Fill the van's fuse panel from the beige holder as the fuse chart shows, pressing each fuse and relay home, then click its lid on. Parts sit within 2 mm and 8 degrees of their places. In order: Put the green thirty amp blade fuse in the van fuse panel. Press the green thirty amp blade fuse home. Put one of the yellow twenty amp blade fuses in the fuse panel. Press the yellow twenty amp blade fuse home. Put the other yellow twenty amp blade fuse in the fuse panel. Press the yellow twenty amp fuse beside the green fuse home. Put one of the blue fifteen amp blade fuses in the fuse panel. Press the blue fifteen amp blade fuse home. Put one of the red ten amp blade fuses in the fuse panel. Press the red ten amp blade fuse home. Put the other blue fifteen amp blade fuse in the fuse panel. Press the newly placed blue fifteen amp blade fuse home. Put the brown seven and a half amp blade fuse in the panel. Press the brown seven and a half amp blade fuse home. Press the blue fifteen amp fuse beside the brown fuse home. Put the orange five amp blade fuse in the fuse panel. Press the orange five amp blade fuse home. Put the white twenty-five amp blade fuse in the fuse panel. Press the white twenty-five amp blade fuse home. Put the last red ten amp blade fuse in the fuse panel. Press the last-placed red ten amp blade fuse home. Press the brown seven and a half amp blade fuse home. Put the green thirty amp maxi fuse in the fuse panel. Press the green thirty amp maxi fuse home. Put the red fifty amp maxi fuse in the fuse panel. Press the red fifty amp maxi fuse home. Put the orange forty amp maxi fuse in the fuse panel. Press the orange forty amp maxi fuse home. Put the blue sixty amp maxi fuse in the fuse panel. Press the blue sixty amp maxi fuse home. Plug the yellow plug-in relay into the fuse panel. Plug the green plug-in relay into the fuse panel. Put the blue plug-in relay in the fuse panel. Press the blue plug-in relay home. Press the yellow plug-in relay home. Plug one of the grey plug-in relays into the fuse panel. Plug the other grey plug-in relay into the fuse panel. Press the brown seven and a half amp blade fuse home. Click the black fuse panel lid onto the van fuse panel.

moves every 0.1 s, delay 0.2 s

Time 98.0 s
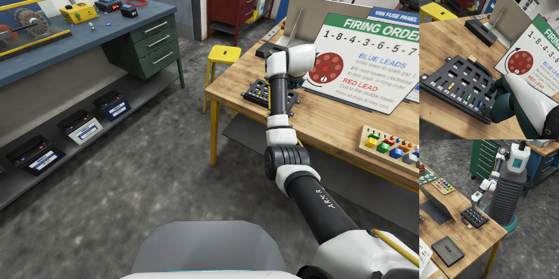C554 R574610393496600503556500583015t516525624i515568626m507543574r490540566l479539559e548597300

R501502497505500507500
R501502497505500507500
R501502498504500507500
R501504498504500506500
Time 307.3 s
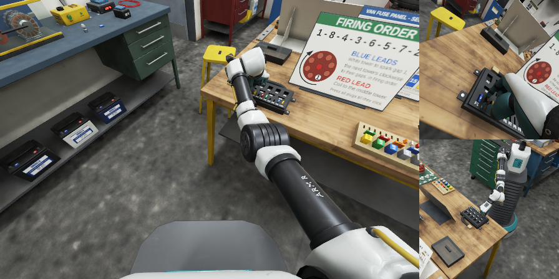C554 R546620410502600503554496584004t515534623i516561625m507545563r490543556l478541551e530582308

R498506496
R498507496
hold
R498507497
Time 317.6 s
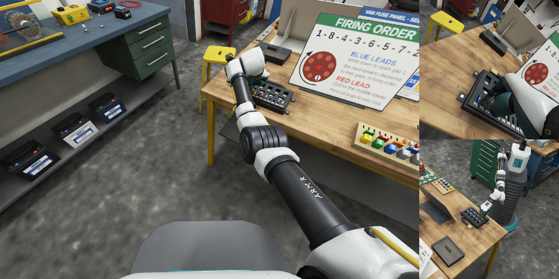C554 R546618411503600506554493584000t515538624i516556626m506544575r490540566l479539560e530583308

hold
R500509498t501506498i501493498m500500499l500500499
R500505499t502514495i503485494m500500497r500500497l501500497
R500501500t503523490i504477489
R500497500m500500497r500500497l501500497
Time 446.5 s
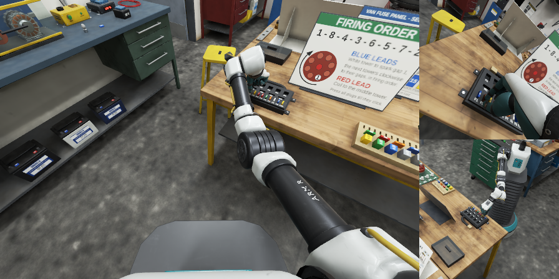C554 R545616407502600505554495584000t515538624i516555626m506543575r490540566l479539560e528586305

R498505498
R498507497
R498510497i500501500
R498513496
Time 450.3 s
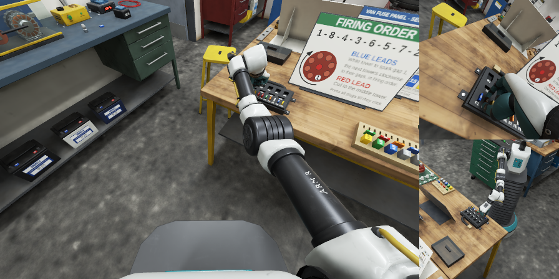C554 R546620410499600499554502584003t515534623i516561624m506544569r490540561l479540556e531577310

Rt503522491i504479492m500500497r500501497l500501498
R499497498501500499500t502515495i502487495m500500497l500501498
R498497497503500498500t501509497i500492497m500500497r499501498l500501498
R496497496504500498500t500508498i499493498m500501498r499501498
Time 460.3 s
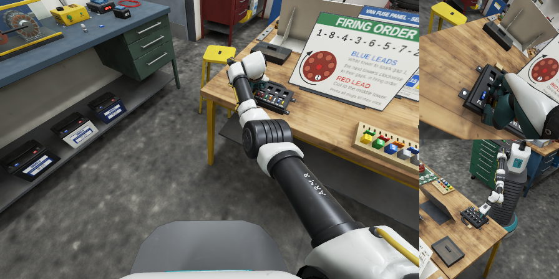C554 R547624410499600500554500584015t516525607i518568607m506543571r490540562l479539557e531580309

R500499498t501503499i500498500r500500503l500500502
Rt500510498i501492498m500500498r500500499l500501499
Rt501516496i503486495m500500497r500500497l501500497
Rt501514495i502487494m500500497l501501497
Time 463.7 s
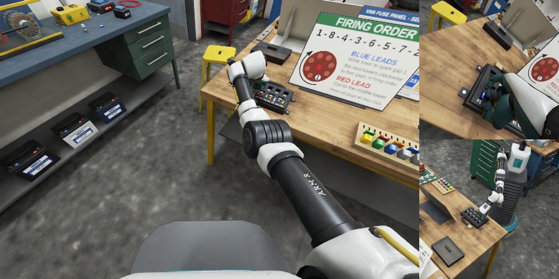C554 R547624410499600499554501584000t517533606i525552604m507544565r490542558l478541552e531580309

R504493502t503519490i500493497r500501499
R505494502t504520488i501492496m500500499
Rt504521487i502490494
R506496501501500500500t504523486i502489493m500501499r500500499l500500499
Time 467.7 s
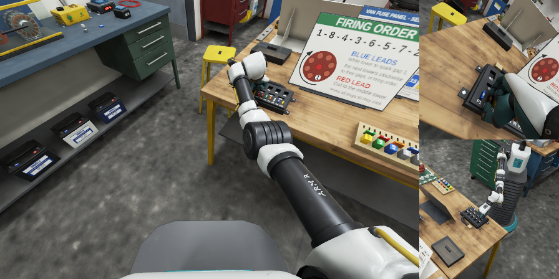C554 R547624410499600500554500584007t518530607i518562608m507543574r490540566l478540559e531581309

Rt501509497i502492496m500500497r500500497l501500498
Rt501513494i502488494
Ri502489495m500500497r500500497l501501497
Rt501513494i502488494m500500497r500500497
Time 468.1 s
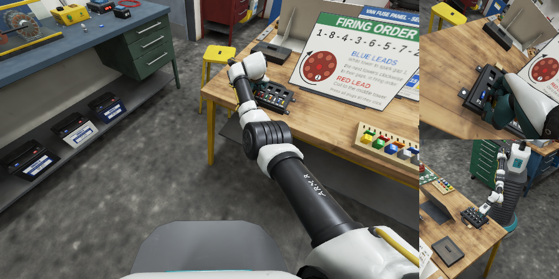C554 R547625410499600500554500584006t518531606i518561607m507543572r490540564l479540558e531581309

Rm500500497r500500497l500500498
Rm500500497r500500497l500500498
Rm500500497r500500497l500500498
hold
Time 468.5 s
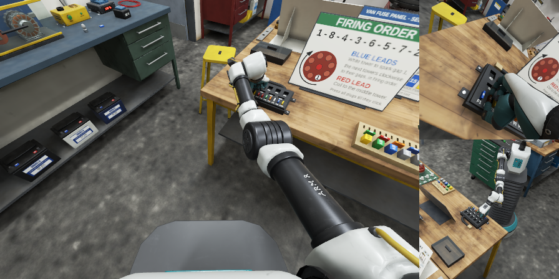C554 R547625410499600500554500584006t517531606i518561607m507543568r490540561l479540555e531581309

Rm500500497r500501498l500501498
R499499498501500499500
R499499498502500498500
R499498497504500497500m500501498r499501499l500501498
R498497497505500497500
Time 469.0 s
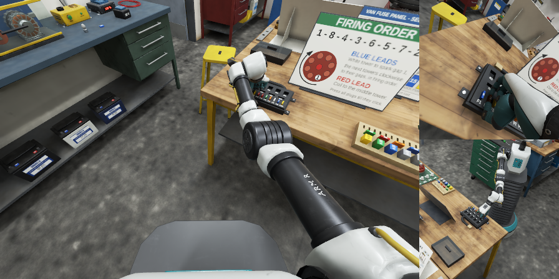C554 R547625410500600501554499584006t518531606i518561607m507543564r490541558l478541552e531582308

R498497497505500497500
Rm500501500r500501499
hold
hold
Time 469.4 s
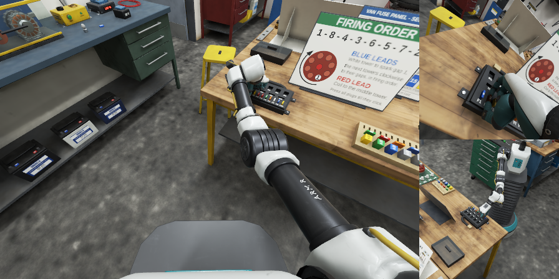C554 R547624410503600506554493584006t518532606i518562608m507544563r490542557l478542551e530587305

R499497498502500499500
R499497497504500498500
R499496497505500497500
R499496498504500497500
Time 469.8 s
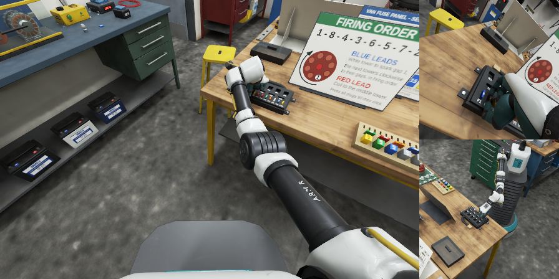C554 R547624409505600509554490584006t518532606i518562608m507545563r490542556l478542551e529588304

R499496498503500498500
hold
hold
R500497499t501513494i503484491r500501500
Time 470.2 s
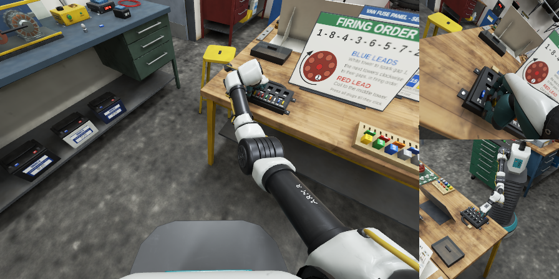C554 R547624409507599512553486583006t518532606i518562608m507545563r490542556l478542551e529590303

R500497500t502515492i504483489
R501497501t502517492i503481489
R501497502
Rt502517491i504482489
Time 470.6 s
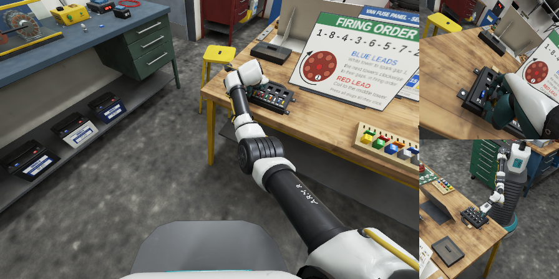C554 R547624410507599512553486583006t518532606i518561608m507545563r490543556l478542551e529590304

hold
hold
R500498500t502516492i503485491
R500498499t501511495i502489494
Rt500504498i500496498
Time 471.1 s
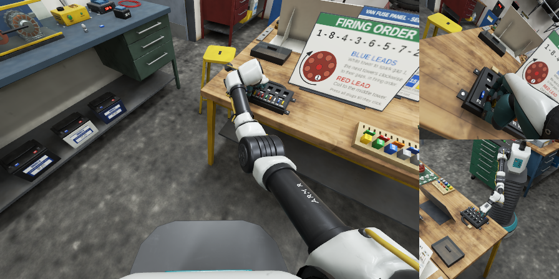C554 R547624410507599512553486583006t518531607i518560608m507545563r490543556l478542551e529590304

Rt500499500i499501500
Rt500496501i500503500
Rt500494500i499505500
Rt499492501i498508499m500499505r500498503l500498504
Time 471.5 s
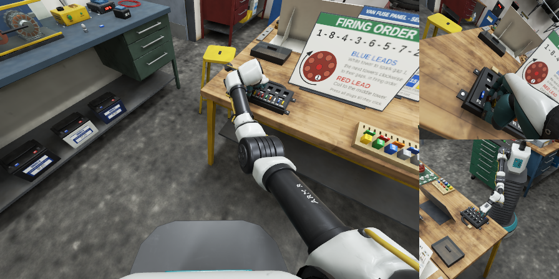C554 R547624410507599512553486583008t518530607i518561609m507545563r490543556l478542551e529590304

Rt499493500i499505499m500499506r500499503l500499503
Rt499495499m500500506r500498507l501498506
Rm499500506r500500504l500500503
Rm499499505r500500504l500500503
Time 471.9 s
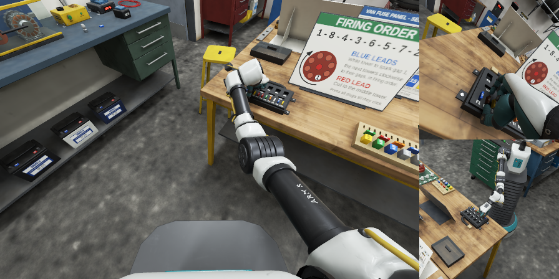C554 R547624410507599513553486583017t517524607i517568608m507544567r490542559l478541553e529590304

Rt499500500r500500502l500500502
R499495499t500501500m500500502r500500502
R499492499
R498489499497500502500t501503500r500499501l501500501
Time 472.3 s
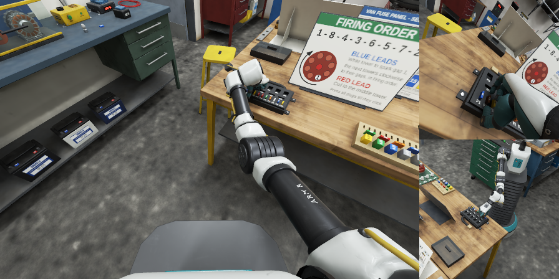C554 R547624410507599512553486583019t516522606i517568608m506543573r490541564l478540558e529590304

R498489498493500504500t501503501r500499501
R499488498491500505500r500499501l500499501
R500488497492500505500l500499501
R499490497495500504500
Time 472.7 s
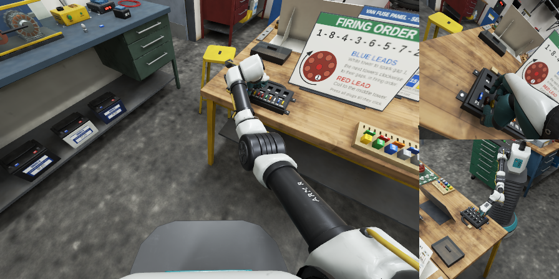C554 R547621410504600506554493584016t517525606i517568608m506544574r490540565l479540559e530584307

hold
hold
hold
R499500500t500504500i501495500
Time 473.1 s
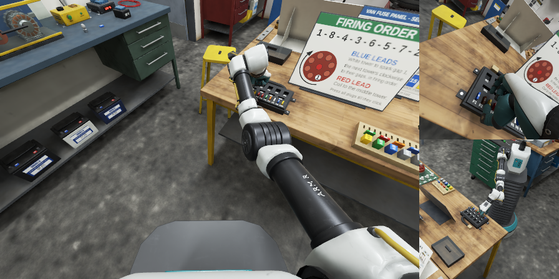C554 R547618409499600500554500584015t517526607i517568608m506544574r490540566l479539560e531581308

R499501501
Ri500495500
R499500499t500502500i500495500
R499502499t500502500i500495500
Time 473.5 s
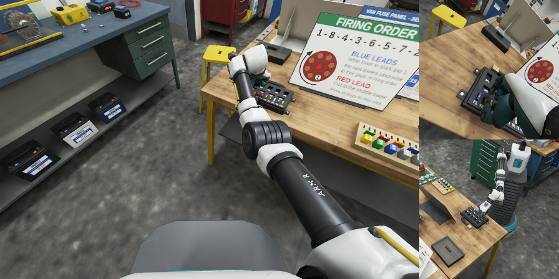C554 R547619410499600500554500584010t517529607i518564608m506544574r490540566l479539560e531581309

R499504499t500502500i501495500
R499504499t500503500i501495500
R500503498t500503500
R499503498t500503500i500498500
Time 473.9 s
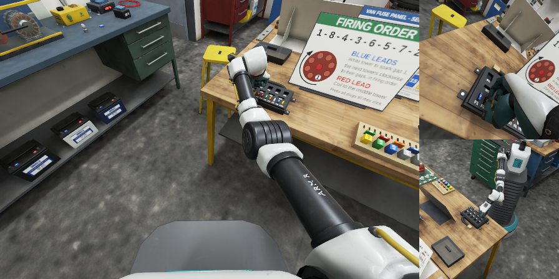C554 R547621410499600500554500584004t517532607i519558608m506544574r490540566l479539560e531580309

R499502498t500503500
R499503498t500500499
R499505498t500501498i500497499m500500499l500500499
R499505498t501504497i501495498m500500497r500500497l501500497
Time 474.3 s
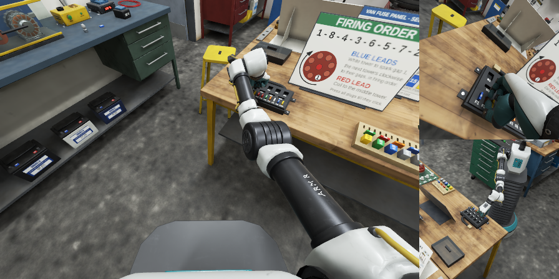C554 R547622410499600501554500584000t517535607i519556607m506544574r490540566l479539560e531581309

R498506497t501506497i501494498
Rm500500497r500500497l501501497
Rt500503499m500500497r500500497l501501497
Rt500502500i500500501m500500497r500500497
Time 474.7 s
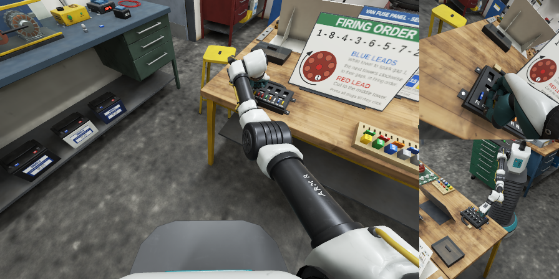C554 R547622410499600501554499584000t518539604i520551604m506544571r490540563l479539557e531581309

Rm500500497r500500497l500500498
Rt500500501i499501502m500500497r500500497l500500498
R499502498t500499501i499503502m500500497r500501498
R499501498t500498502l500501499
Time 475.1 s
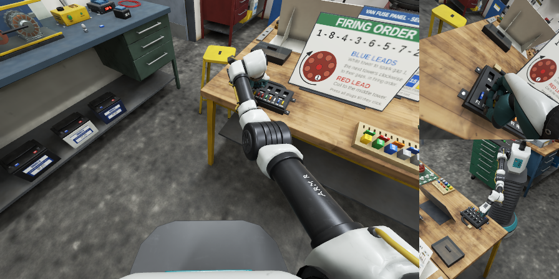C554 R547622410499600501554499584000t518539604i520551604m506544567r490540559l479540554e531581309

R500498498i499504503m500500501r499502501l500501501
R500496498t500498501m500500503r499501502l500500502
R499494498t500497501i500503502m500500502r500500502
R499490498t500495501i499506501m500499503r500499503l501499502
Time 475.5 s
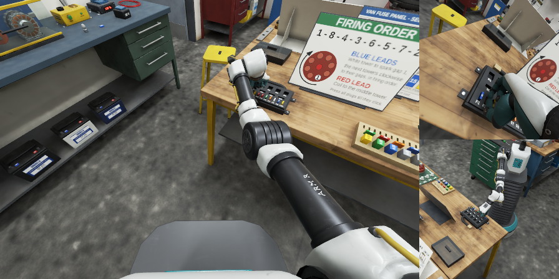C554 R547622410499600501554500584000t518538605i519553606m506544566r490541559l479541553e531581309

R498486497t500492502i499509500m500498504r500498503l500499504
R499483496t499492501i498510500m500498504r500498503l500499504
R499486496m500500502r500500502l500499503
Rm500502503r500500502l500500502
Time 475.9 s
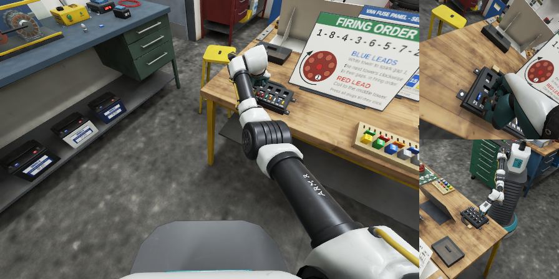C554 R547618409499600500554500584007t518530607i518563607m506542571r490539563l478539558e531581308

Rt500499500
Rr500501502
hold
R499496499
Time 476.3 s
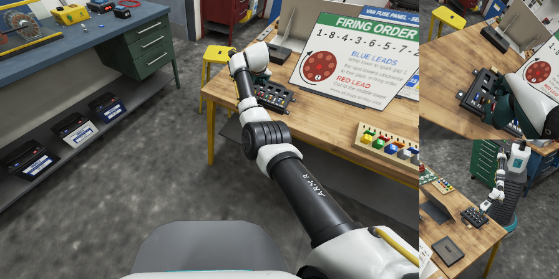C554 R547616409499600500554500584012t517528607i517566607m506544574r490539565l478539560e531581309

R499487499
R500476498
R508467493
R518463486
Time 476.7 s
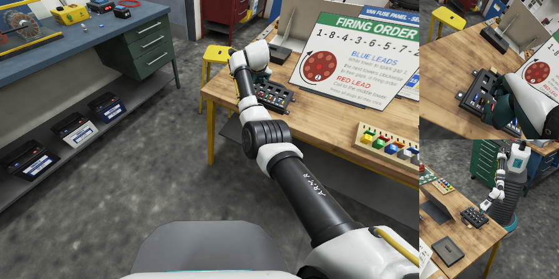C554 R547612409499600500554500584012t517528607i517567607m506544574r490540566l478539560e531579309

R530468479
R538475473
R543484470499499500500
R545487469
